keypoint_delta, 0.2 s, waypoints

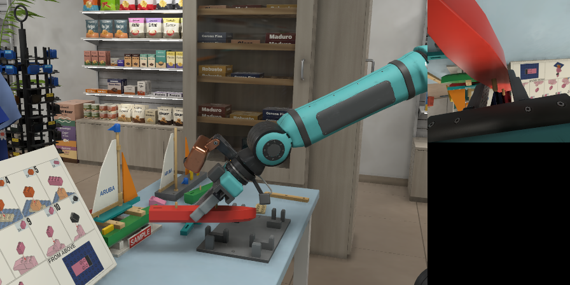R -34 383 1017, -70 71 -1, 2 0 -100, 35. Base. Camera 1258, 0 21 98, 100 -1 0

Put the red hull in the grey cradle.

R504495518500500450504500518 B500500500
